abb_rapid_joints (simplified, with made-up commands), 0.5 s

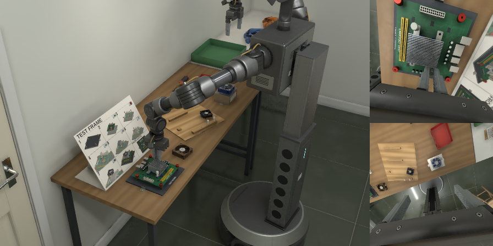R joints 154 11 -121 121 -42 46 -158, 375 -92 490, 0 0 -100, 0 -100 0, 110. L joints 83 82 -119 90 -54 -1 17, 339 631 72, 1 1 -100, 99 15 1, 11. Torso joints 854. Base. Camera -740 1876 1400, 49 -67 -56, -80 -59 1
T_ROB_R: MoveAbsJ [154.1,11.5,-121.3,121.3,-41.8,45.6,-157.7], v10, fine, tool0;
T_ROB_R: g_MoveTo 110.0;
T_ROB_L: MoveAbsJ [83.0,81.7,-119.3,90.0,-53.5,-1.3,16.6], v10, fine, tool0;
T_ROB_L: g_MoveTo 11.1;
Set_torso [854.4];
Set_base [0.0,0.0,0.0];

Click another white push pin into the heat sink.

T_ROB_R: MoveAbsJ [153.9,11.0,-121.3,120.6,-41.9,45.9,-157.9], v10, fine, tool0;
T_ROB_L: MoveAbsJ [81.4,80.6,-119.8,88.5,-51.6,-0.3,16.4], v20, fine, tool0;
T_ROB_L: g_MoveTo 6.2;
